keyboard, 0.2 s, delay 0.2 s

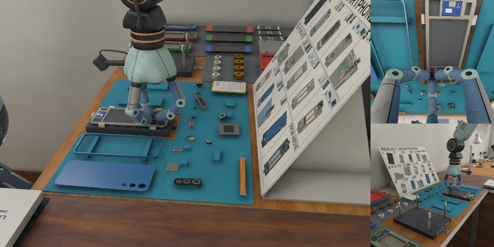R -64 376 712, 1 100 0, 58 -1 82, 12, tips 0 -14 132, 12 7 132, -12 7 132. Base. Camera 399, 0 47 88, 100 0 0

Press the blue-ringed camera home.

-
